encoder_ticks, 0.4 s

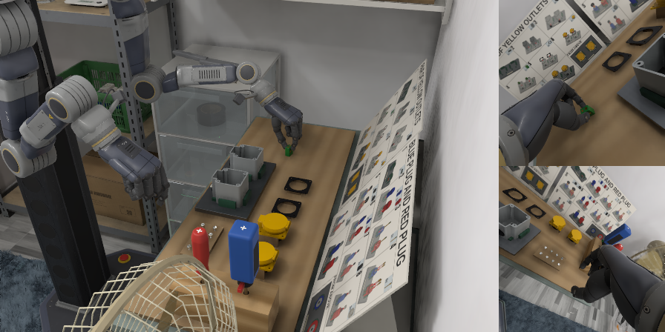R joints 12 -5 6 132 11 -91 -14, 369 -254 174, 0 0 -100, 100 -1 0, 26, tips 15 18 124, 15 75 125, 6 43 74, -10 41 66, -21 39 60. L joints 25 11 -14 84 27 -54 -34, 541 236 43, 16 -5 -99, -95 26 -17, 2, tips 15 -35 124, 16 -59 125, 6 -44 68, -10 -40 60, -21 -40 55. Torso joints 657. Base. Camera 806 -897 743, -27 79 -55, 95 31 -1
2183,1993,2119,3546,2171,1013,1892,26,15,18,124,15,75,125,6,43,74,-10,41,66,-21,39,60,2337,2169,1894,3007,2358,1436,1656,2,15,-35,124,16,-59,125,6,-44,68,-10,-40,60,-21,-40,55,657,0,0,2048

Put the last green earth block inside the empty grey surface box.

2184,1993,2119,3546,2172,1013,1892,26,15,18,124,15,75,125,6,43,74,-10,41,66,-21,39,60,2312,2173,1886,3108,2296,1357,1753,0,16,-43,122,17,-52,123,6,-44,65,-10,-41,57,-21,-41,52,657,0,0,2048
